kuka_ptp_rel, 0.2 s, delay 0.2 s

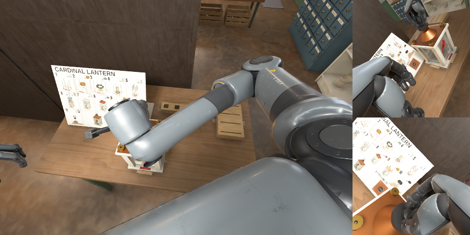R joints 57 42 -80 137 27 -108 114, 413 -13 1126, 0 1 -100, 97 -25 0, 19, tips 17 27 124, 25 63 125, 6 62 125, -13 42 57. L joints 94 124 -122 120 -47 46 104, 385 330 1167, -1 0 -100, -50 87 1, 45, tips 17 -16 123, 26 -77 125, 6 -77 125, -13 -40 66. Torso joints 853. Base. Head -23 57. Camera 114 -25 1594, 50 -21 -84, -39 -92 0

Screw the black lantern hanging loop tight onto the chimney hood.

R: PTP_REL {A1 0.98, A2 7.07, A3 -1.42, A4 2.85, A5 -1.45, A6 13.15, A7 -11.85}
R: GRIP(29.3)
R: SET_thumb({thumb_x 0.0, thumb_y -5.6, thumb_z -1.0})
R: SET_index({index_x 1.2, index_y 6.8, index_z 0.2})
R: SET_middle({middle_x 0.0, middle_y 6.5, middle_z -0.2})
R: SET_ring({ring_x -0.2, ring_y -0.3, ring_z 1.3})
L: PTP_REL {A1 0.00, A2 -0.04, A3 0.04, A4 0.03, A5 -0.05, A6 -0.02, A7 0.11}
